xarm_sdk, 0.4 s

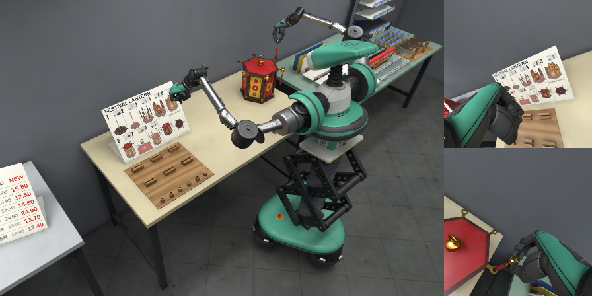R 670 -291 326, 0 1 -100, 100 1 0, 11, tips 15 35 123, 24 59 125, 5 61 125, -10 43 56, -22 42 51. L 495 552 329, 1 0 -100, -90 -44 -1, 0, tips 21 -44 80, 17 -46 124, 6 -44 74, -10 -40 67, -22 -39 60. Base. Camera -646 1263 1323, 55 -47 -69, -63 -77 3
right.set_servo_cartesian([669.6, -291.0, 325.5, -180.0, -0.5, 90.4])
right.set_gripper_position(93)
right.move_thumb(15.5, 34.6, 123.2)
right.move_index(23.6, 59.1, 124.7)
right.move_middle(5.5, 61.2, 124.6)
right.move_ring(-10.0, 43.4, 55.6)
right.move_little(-21.8, 41.5, 51.0)
left.set_servo_cartesian([495.2, 551.9, 329.3, -179.6, -0.3, -63.9])
left.set_gripper_position(0)
left.move_thumb(21.3, -43.7, 80.3)
left.move_index(17.4, -46.5, 124.1)
left.move_middle(5.9, -43.6, 74.3)
left.move_ring(-9.7, -40.1, 66.6)
left.move_little(-22.0, -38.7, 59.8)
base.move(0.0, 0.0, 0.0)

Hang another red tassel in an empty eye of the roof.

right.set_servo_cartesian([670.0, -290.6, 315.4, -180.0, -0.5, 90.4])
right.set_gripper_position(0)
right.move_thumb(16.4, 42.4, 121.0)
right.move_index(22.9, 54.8, 122.9)
right.move_middle(5.5, 56.0, 122.4)
right.move_ring(-10.2, 43.7, 55.3)
right.move_little(-21.4, 41.5, 51.1)
left.set_servo_cartesian([495.1, 552.0, 329.3, -179.7, -0.3, -64.0])
left.move_thumb(21.5, -44.1, 80.4)
left.move_index(17.1, -47.8, 124.5)
left.move_middle(5.9, -43.6, 74.2)
left.move_ring(-9.6, -40.1, 66.5)
left.move_little(-21.9, -38.7, 59.7)
base.move(0.2, 0.0, 0.0)
